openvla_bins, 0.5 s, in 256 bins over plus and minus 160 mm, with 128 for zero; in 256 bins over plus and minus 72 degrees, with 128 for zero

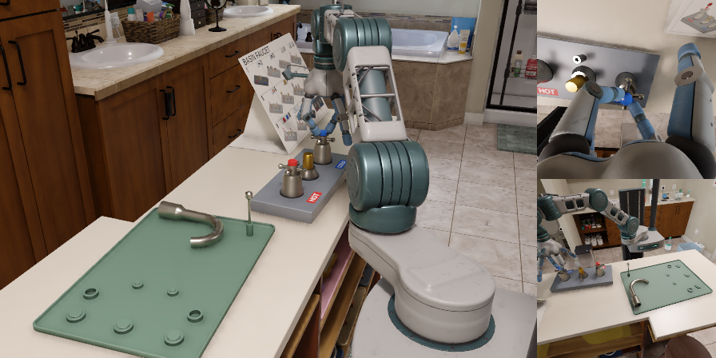R 139 -128 1358, 0 90 43, 88 -21 43, 16, tips 0 -18 156, 107 0 151, 0 18 157, -107 0 151. Base. Camera 589, -1 -90 -43

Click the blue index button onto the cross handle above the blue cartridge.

128 131 130 128 128 128 0 128 132 126 123 128 131 128 122 125 135 128 131 128 128 128
